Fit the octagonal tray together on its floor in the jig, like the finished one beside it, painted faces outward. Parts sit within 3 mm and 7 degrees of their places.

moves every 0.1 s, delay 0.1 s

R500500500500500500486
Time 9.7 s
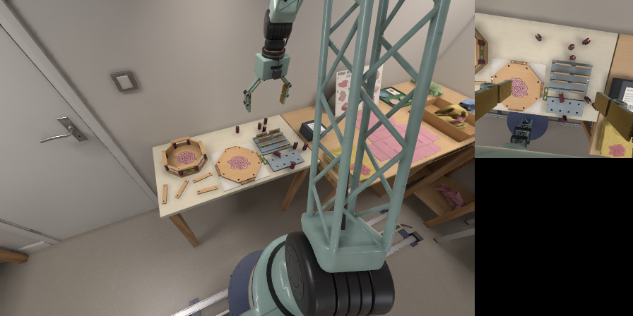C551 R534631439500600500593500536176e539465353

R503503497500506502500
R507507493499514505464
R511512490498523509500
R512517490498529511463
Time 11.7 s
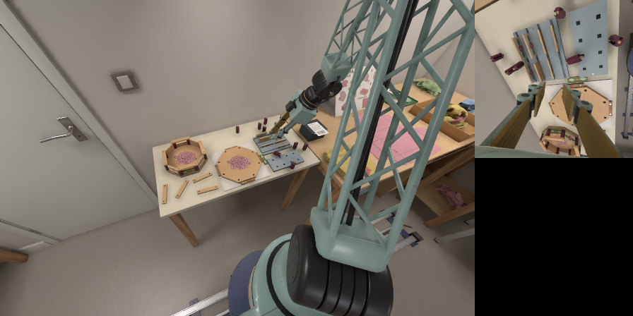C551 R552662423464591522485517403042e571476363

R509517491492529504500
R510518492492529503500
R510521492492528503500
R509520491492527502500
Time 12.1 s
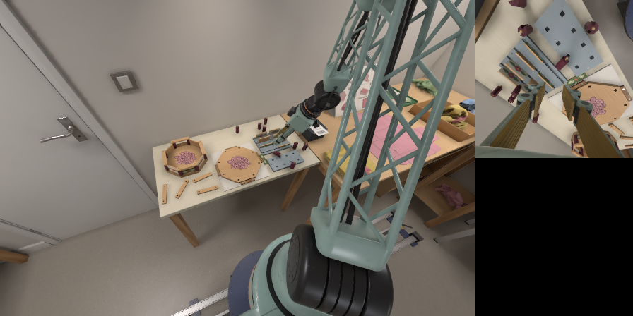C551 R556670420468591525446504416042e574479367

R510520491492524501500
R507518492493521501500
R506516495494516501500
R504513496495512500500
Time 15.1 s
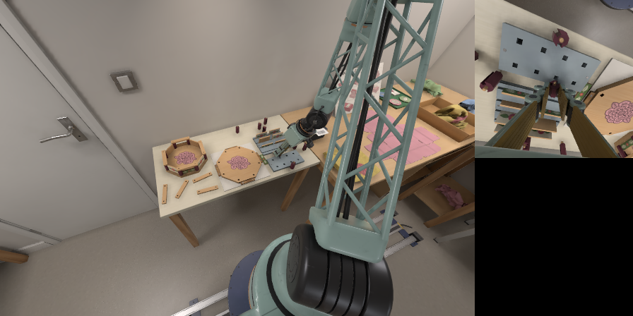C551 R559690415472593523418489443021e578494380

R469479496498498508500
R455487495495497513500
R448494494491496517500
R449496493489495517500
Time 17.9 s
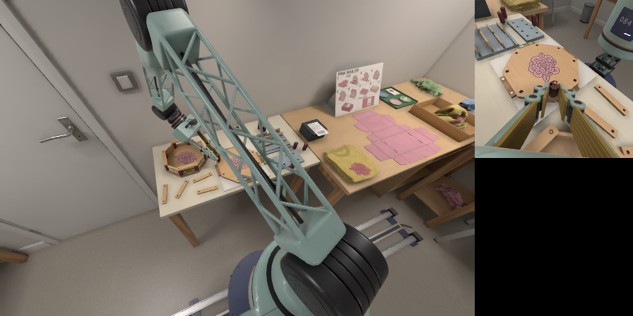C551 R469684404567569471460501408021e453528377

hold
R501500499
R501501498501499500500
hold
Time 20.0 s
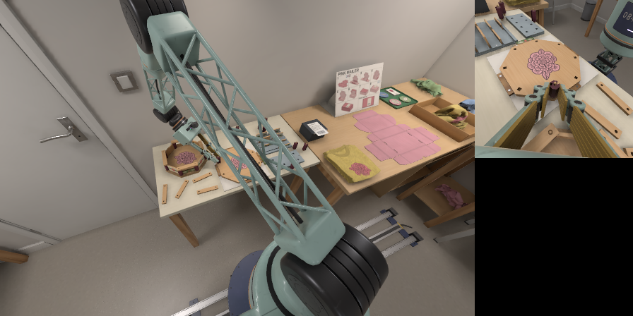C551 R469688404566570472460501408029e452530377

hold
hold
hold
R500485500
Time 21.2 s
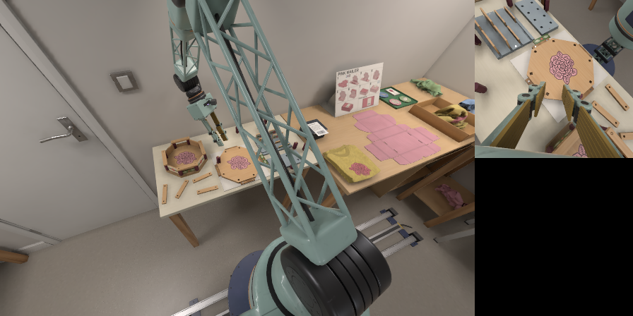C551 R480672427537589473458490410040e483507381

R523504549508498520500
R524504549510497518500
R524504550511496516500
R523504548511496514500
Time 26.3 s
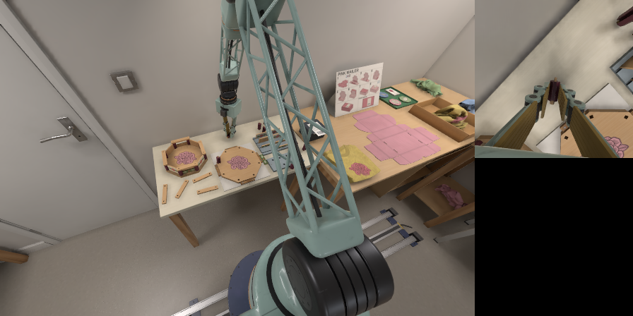C551 R489690451500600501586501448021e507504388

R515493443
R515496443
R515496443
R514497444
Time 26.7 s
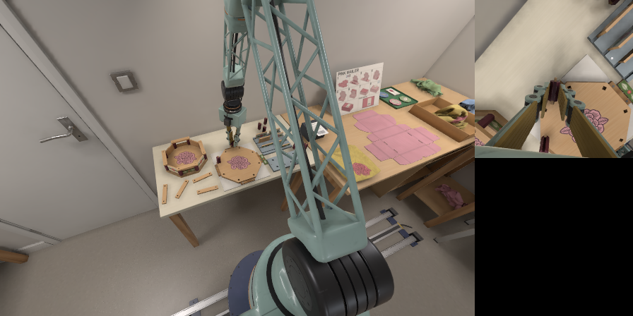C551 R495688428499600502586502448021e509493380

R514498445
R512500453
R510502461
R507506474
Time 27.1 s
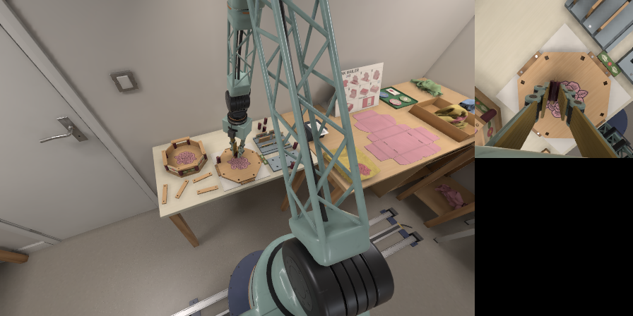C551 R500687407500600502586501448021e509488375

R504510485
R501508495
hold
R500499500
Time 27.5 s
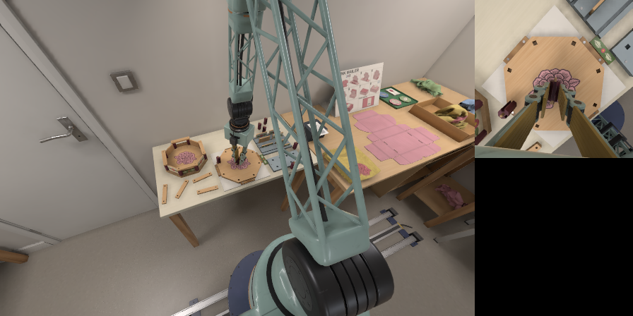C551 R501690401500600500586500448021e509490377

R500500500
hold
R500503500
R500505500
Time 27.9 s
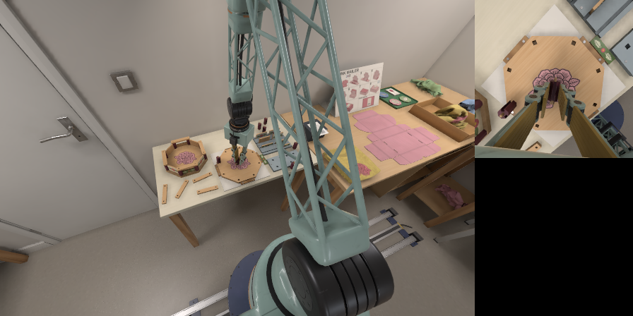C551 R501690401500600500586500448021e509490377

R500505500
R500503500
hold
hold
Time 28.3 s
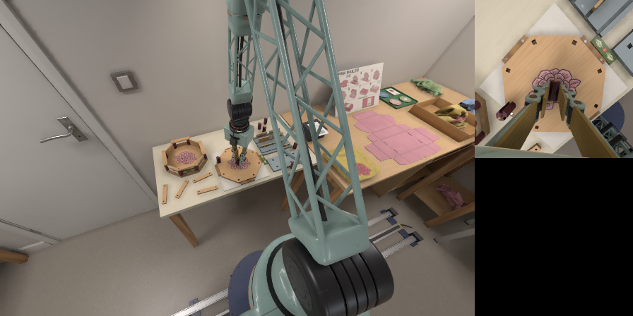C551 R501691401500600500586500448021e508491378

R500501500500500500515
hold
hold
hold
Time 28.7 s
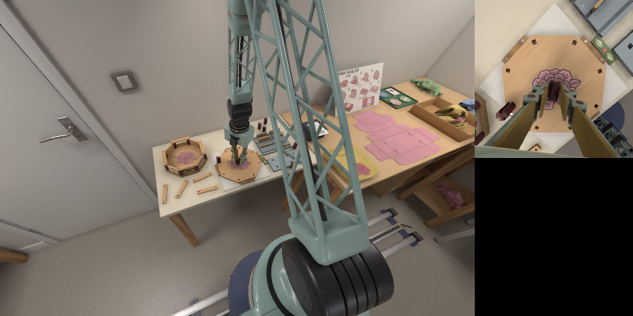C551 R501691401500600500586500448036e508491378

hold
hold
R500487500499500500500
R501476500496499500500
R501474500489499501497
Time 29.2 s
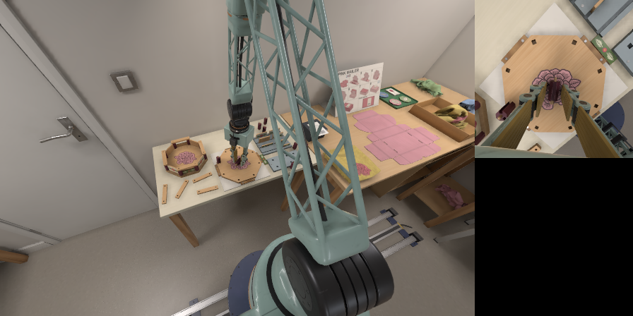C551 R501688401500600499586499448036e510488375

R501484502483499502496
R501491504478500505500
R502492503476500509500
R503493505476502514500
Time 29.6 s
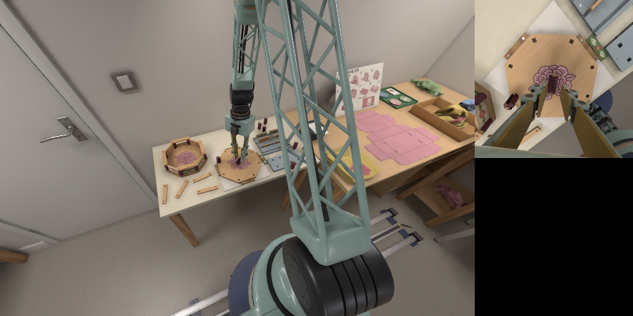C551 R502681402497597476586491450032e517491381

R503494505476503517500
R502497505479503519500
R502502504482503519500
R501505502485504516500
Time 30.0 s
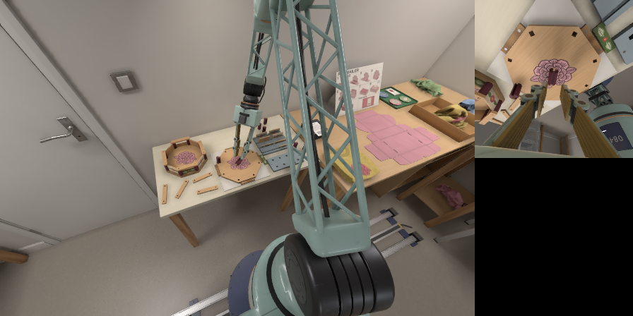C551 R503679404476583449587494451032e531507395

R501505501489503512500
R499504500494502508500
hold
hold
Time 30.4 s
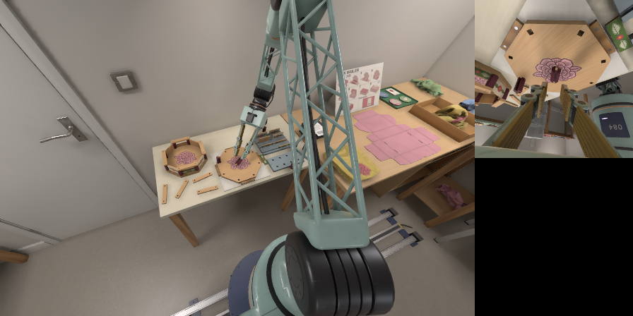C551 R503681404463571440586500448032e537516401

hold
hold
R501512500
R501523500
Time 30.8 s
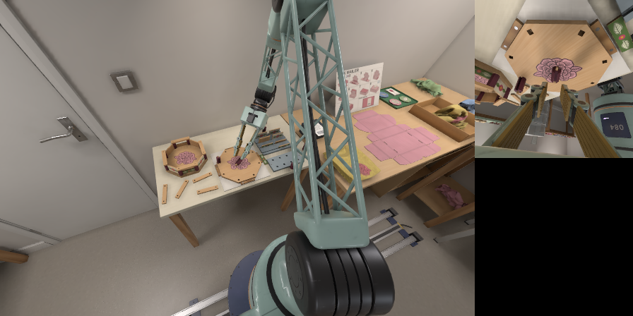C551 R503682404463571440585501448032e537517402

R500526501
R500518500
R500509500
hold
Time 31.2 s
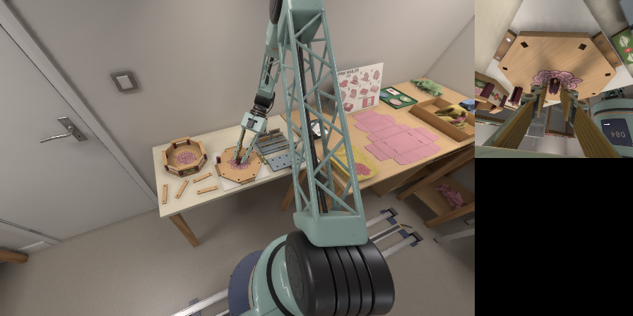C551 R503690404463570439585500448032e537524406

hold
R500500500500500499468
hold
hold
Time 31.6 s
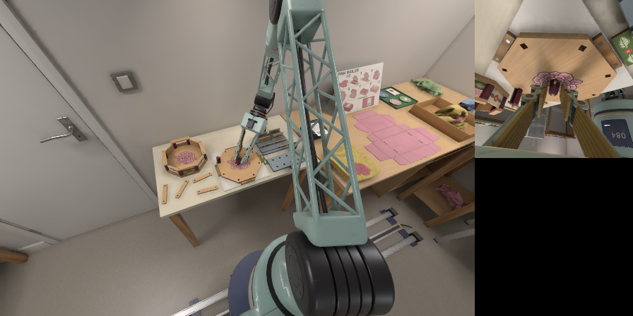C551 R503690404463571439585500448021e537523406

hold
hold
hold
R501490501500501497500
R502482503499502493500
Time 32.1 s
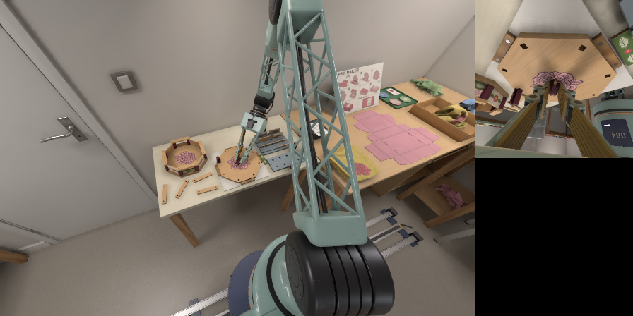C551 R503689404464571440585499447021e536522405

R505481506497504483500
R507489509496507475500
R508494511496509470500
R508495510497510468500
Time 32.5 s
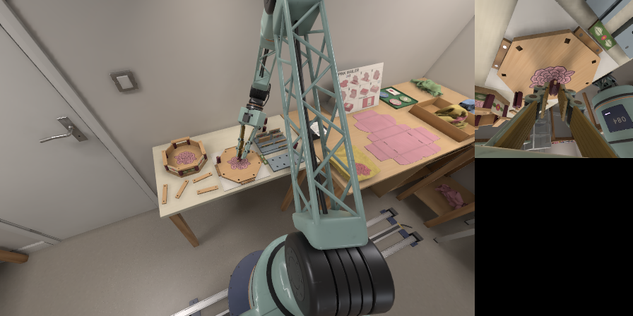C551 R506683408483577439572468438021e529516401

R507498510500511467500
R507498510502511467500
R508499509504512468500
R508499509506512468500
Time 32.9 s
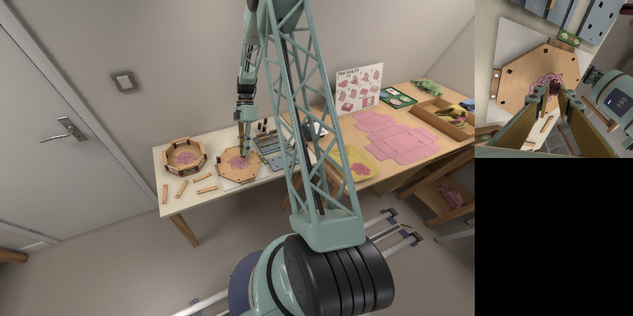C551 R509682411504581441544446429021e518514398

R507499510508512468500
R507499510511512468500
R507500510513512469500
R508500509515512471500
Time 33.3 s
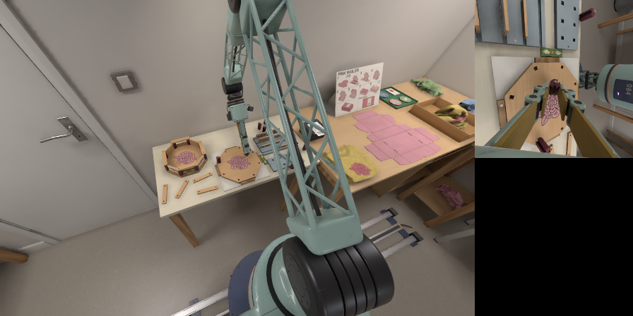C551 R512682415529581449505445416021e506515396

R507500510516512472500
R508500510518512472500
R508501511519511474500
R508502511519510476500
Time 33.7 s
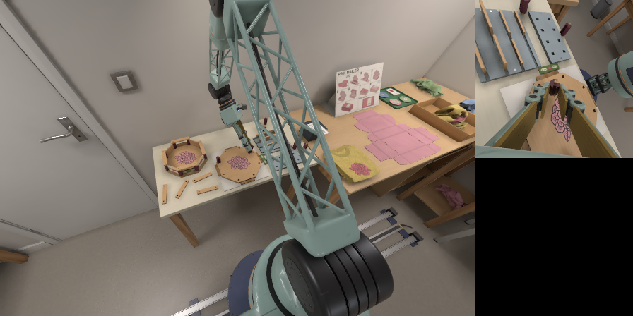C551 R516682420552576462470475408021e495517394

R507504510518508480500
R506506508515506484500
R504508504511503490500
R502509502506501494500
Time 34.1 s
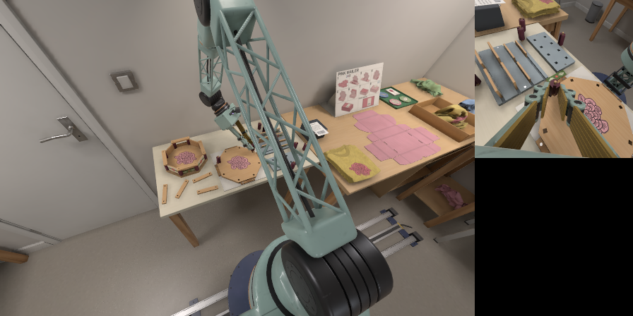C551 R518684423563572470460497408021e488521393

R500506500
hold
hold
hold
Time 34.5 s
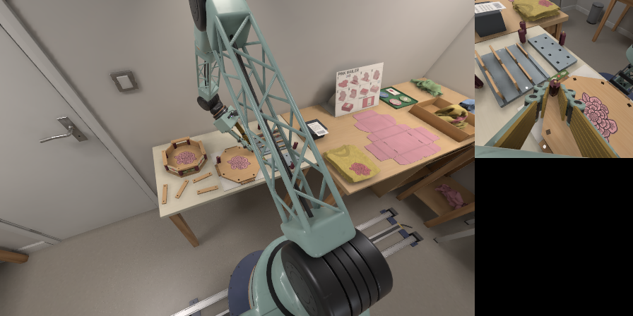C551 R518685423565571472460500408021e486523394

R500501500
R500502500500500501500
R500503500
R500503500
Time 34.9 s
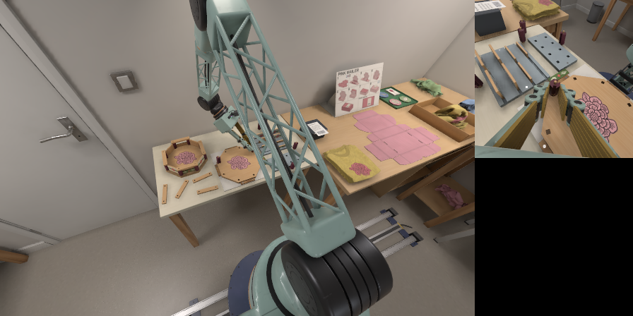C551 R518686423564571472460500408021e486523394

R500505500
R500506500
R500508500
R500507500
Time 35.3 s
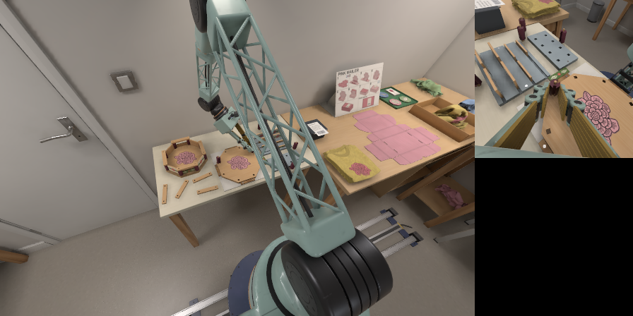C551 R518688423564571472460500408021e486524394

hold
hold
R500501500500500500515
hold
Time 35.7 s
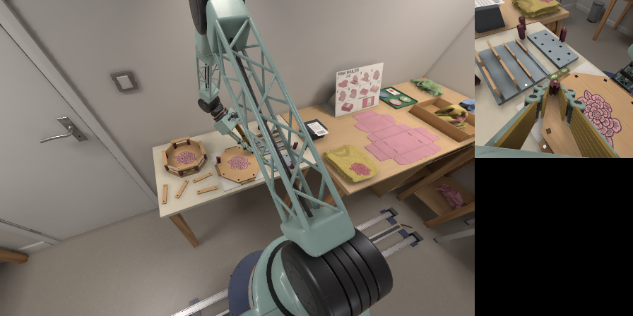C551 R518689423565571472460500408021e486525395

hold
hold
hold
hold
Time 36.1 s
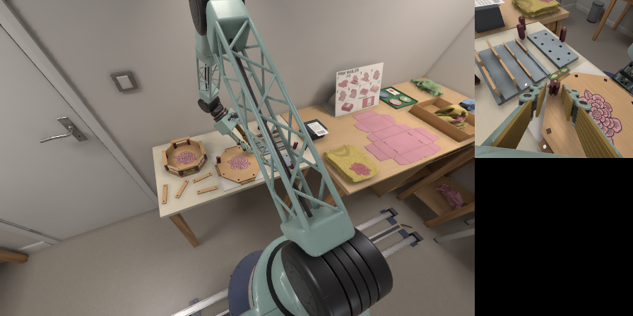C551 R518689423565571471460500408036e486526395

hold
hold
R500484500
R502468502501501501500
R508459513506507507500
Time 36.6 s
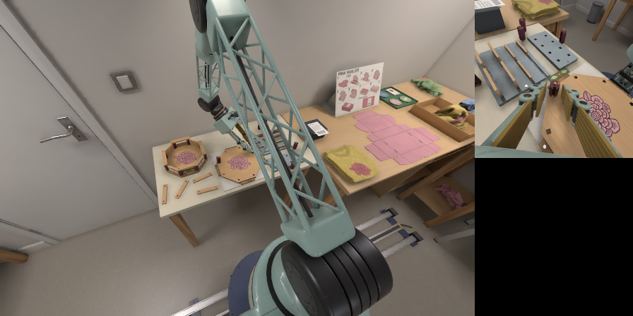C551 R518683423564571472460500408036e487521393

R515463526510513513504
R523476538513519519500
R526489544516523522506
R528500547517524522500
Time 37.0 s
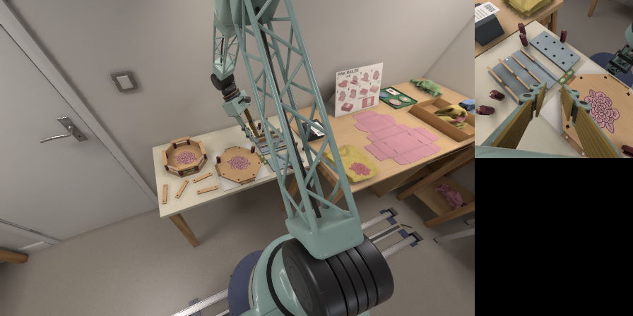C551 R525673436540588473439504421042e510504390

R527502546517523520500
R527505545517521518500
R526506545518520515500
R525506542516517512500
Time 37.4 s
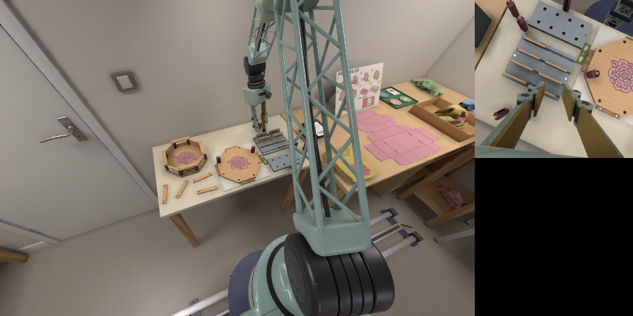C551 R536674455511598486417501444042e533500390

R521507536514514509500
R516510526510509506500
R511510517507506503500
R505507510
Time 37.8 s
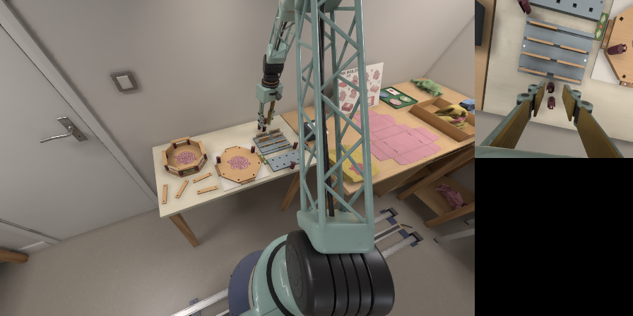C551 R543677466500600498410500457042e543502392

R501503504502501500500
R500500500
hold
hold
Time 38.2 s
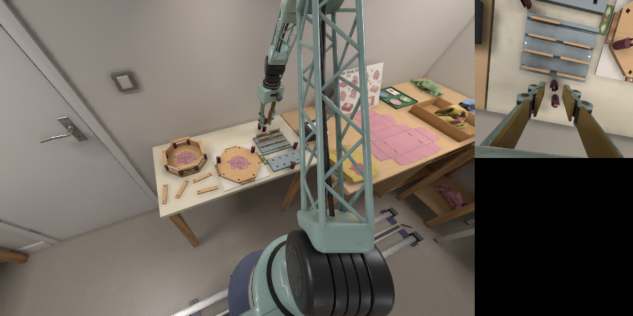C551 R544678467500600500409500458042e543502392

hold
R500511500
R500521500500499500500
R499526500
R499522500
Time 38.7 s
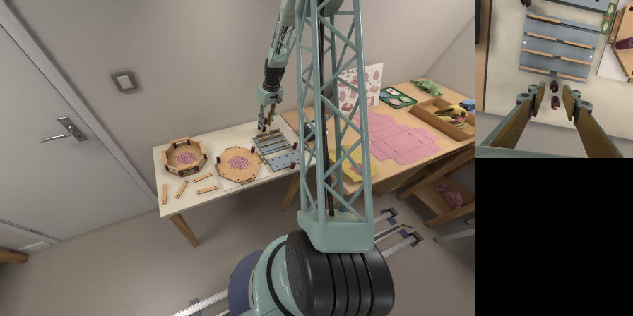C551 R543685467500600499410500457042e543506395

R500516500
R500513500
R500506500
hold
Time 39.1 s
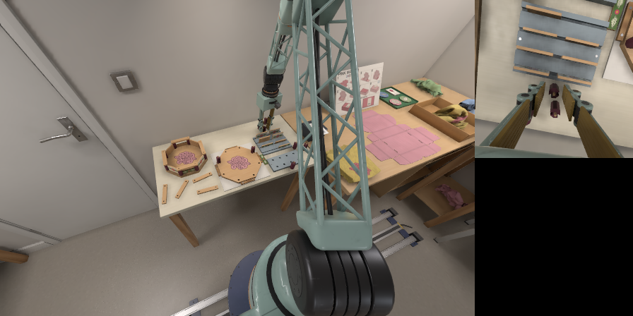C551 R543690467500600500410500457042e543510398

hold
R500499500500500500460
R500500500500500500460
R500500500500500500460
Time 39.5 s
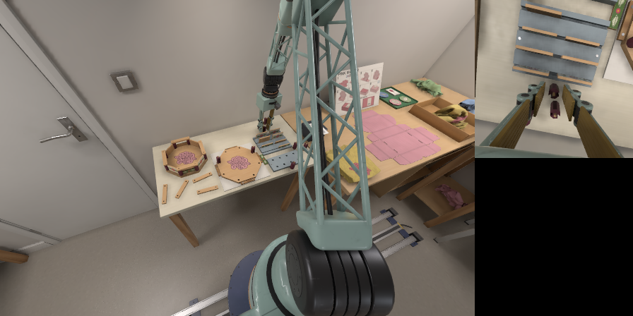C551 R543690467500600500410500457035e543510398

R500500500500500500465
hold
hold
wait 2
R499488499500496500500
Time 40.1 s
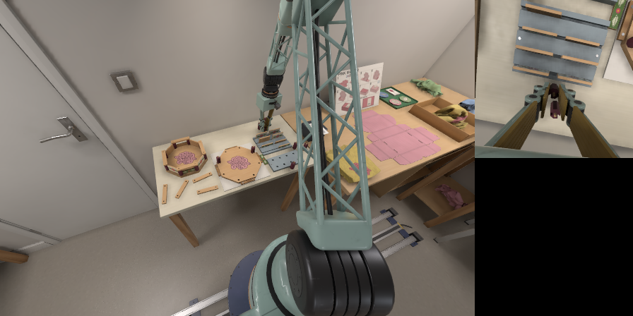C551 R543690467500600500410500457021e543510398

R497475497500491500500
R488466491500480500500
R479470484500469500500
R471479480499462500500
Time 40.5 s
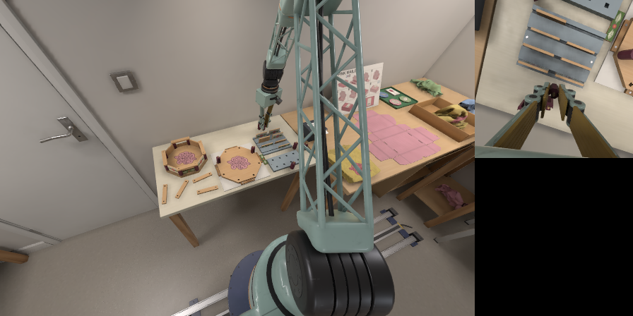C551 R537678462500600501429501429021e541500391

R469487478499461500500
R470495479498461500500
R471497479498460500500
R473499480499460501500
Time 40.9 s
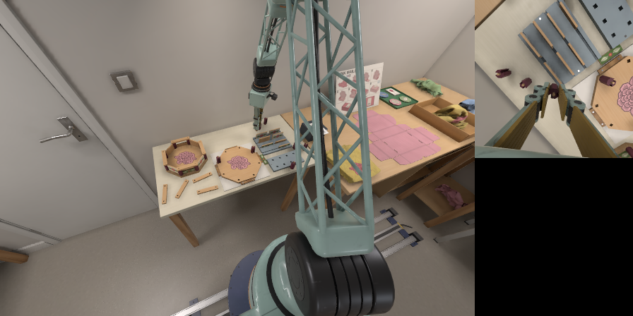C551 R527675455501600501472501404021e532494386

R473500480499461501500
R474500481499461501500
R474499481499461500500
R475500481499460500500
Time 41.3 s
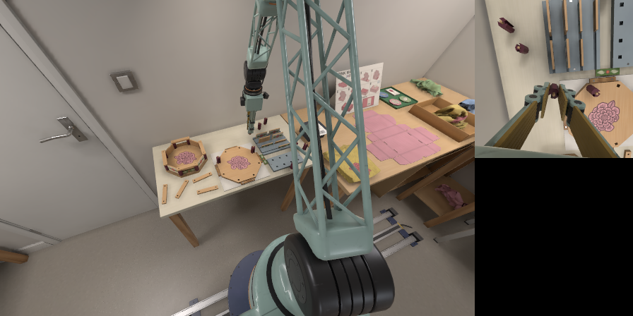C551 R516675447501600501527501404021e525491382

R474500481499460500500
R474501481499461501500
R474500481499461501500
R474500480499461501500
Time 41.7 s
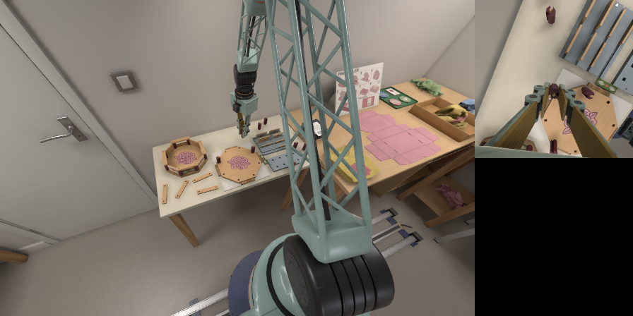C551 R505675439500600501575500434021e518489379

R473500480499461500500
R472501479499461500500
R471502479499461500500
R470504478499462501500
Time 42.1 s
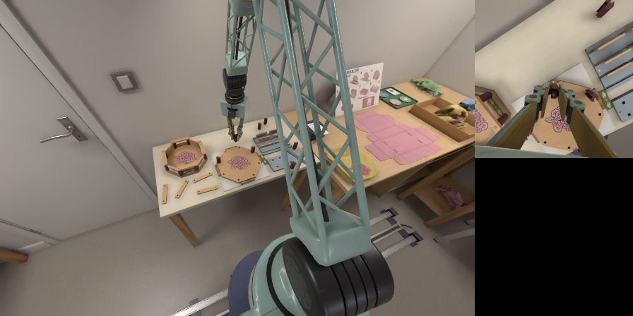C551 R492676429501600501600499491021e509488375

R470508478499464501500
R474512481499469501500
R480516486499476501500
R489517492499484501500
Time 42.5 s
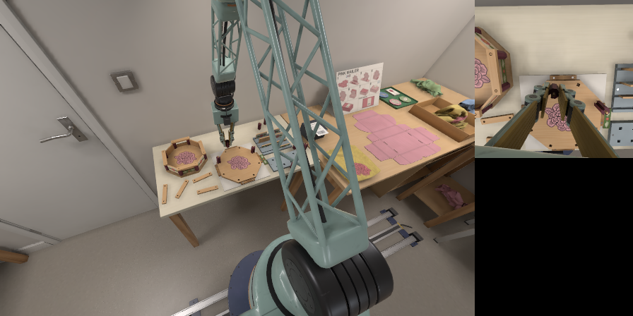C551 R482681422501600500595499532021e501489374

R495514497500492501500
R499509499500497501500
hold
hold
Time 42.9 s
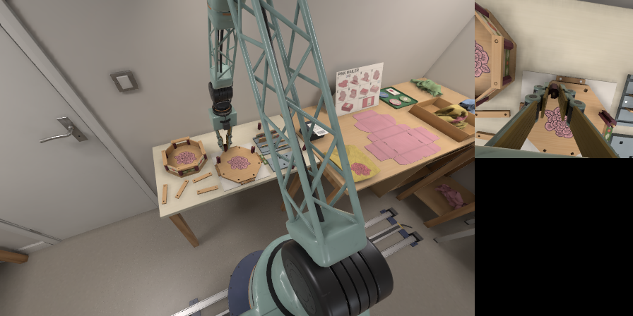C551 R482684422500600500593500536021e500492376

hold
R500501501
hold
R500502500
